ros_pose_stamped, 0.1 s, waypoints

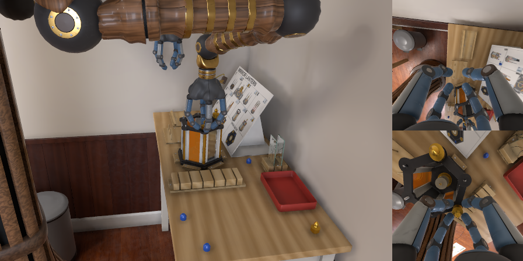R 576 -52 184, 0 -1 -100, -50 -87 1, 34, tips 0 -27 178, 27 0 178, 0 27 179, -27 0 178. L 678 347 301, 0 -1 -100, 92 40 0, 39, tips 0 29 179, 29 0 179, 0 -29 179, -29 0 178. Camera -122 -893 694, 55 71 -44, 80 -60 3
right_pose: {position: {x: 0.5757, y: -0.0518, z: 0.1836}, orientation: {x: 0.966, y: -0.257, z: 0.001, w: 0.005}}
right_gripper: {position: 0.0344}
right_thumb: {thumb_x: 0.0000, thumb_y: -0.0268, thumb_z: 0.1785}
right_index: {index_x: 0.0274, index_y: 0.0000, index_z: 0.1783}
right_middle: {middle_x: -0.0001, middle_y: 0.0271, middle_z: 0.1785}
right_ring: {ring_x: -0.0271, ring_y: -0.0001, ring_z: 0.1783}
left_pose: {position: {x: 0.6775, y: 0.3468, z: 0.3006}, orientation: {x: 0.548, y: 0.837, z: -0.001, w: 0.003}}
left_gripper: {position: 0.0392}
left_thumb: {thumb_x: 0.0000, thumb_y: 0.0294, thumb_z: 0.1786}
left_index: {index_x: 0.0294, index_y: -0.0005, index_z: 0.1786}
left_middle: {middle_x: 0.0000, middle_y: -0.0295, middle_z: 0.1786}
left_ring: {ring_x: -0.0292, ring_y: 0.0004, ring_z: 0.1785}

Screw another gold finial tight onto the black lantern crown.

right_pose: {position: {x: 0.5756, y: -0.0516, z: 0.1836}, orientation: {x: 0.965, y: -0.261, z: 0.001, w: 0.005}}
right_gripper: {position: 0.0310}
right_thumb: {thumb_x: 0.0000, thumb_y: -0.0238, thumb_z: 0.1785}
right_index: {index_x: 0.0254, index_y: 0.0000, index_z: 0.1783}
right_middle: {middle_x: -0.0001, middle_y: 0.0242, middle_z: 0.1785}
right_ring: {ring_x: -0.0251, ring_y: 0.0000, ring_z: 0.1783}
left_pose: {position: {x: 0.6774, y: 0.3467, z: 0.3001}, orientation: {x: 0.548, y: 0.837, z: -0.001, w: 0.003}}
left_gripper: {position: 0.0391}
left_thumb: {thumb_x: 0.0000, thumb_y: 0.0295, thumb_z: 0.1781}
left_index: {index_x: 0.0297, index_y: -0.0005, index_z: 0.1782}
left_middle: {middle_x: -0.0006, middle_y: -0.0292, middle_z: 0.1783}
left_ring: {ring_x: -0.0299, ring_y: 0.0003, ring_z: 0.1782}
